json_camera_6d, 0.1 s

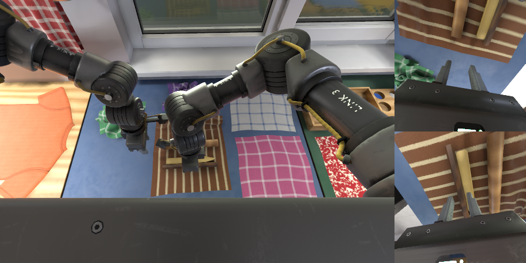R -23 110 681, 0 47 88, -6 -88 47, 31. L -181 45 675, 0 47 88, 5 88 -47, 42. Base. Head 0 62. Camera 1475, 0 -47 -88
{"right": {"position": [-0.023, 0.110, 0.681], "rotation": [-0.998, 0.048, -0.028, -0.056, -0.882, 0.469], "gripper": 0.031}, "left": {"position": [-0.181, 0.045, 0.675], "rotation": [0.999, -0.046, 0.022, 0.051, 0.883, -0.467], "gripper": 0.042}, "base": [0.000, 0.000, 0.000], "head": [-0.001, 1.081]}

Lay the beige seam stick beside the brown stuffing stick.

{"right": {"position": [-0.019, 0.105, 0.669], "rotation": [-0.999, 0.047, -0.027, -0.054, -0.882, 0.469], "gripper": 0.031}, "left": {"position": [-0.181, 0.045, 0.675], "rotation": [0.999, -0.047, 0.023, 0.052, 0.883, -0.467], "gripper": 0.042}, "base": [0.000, 0.000, 0.000], "head": [-0.004, 1.082]}
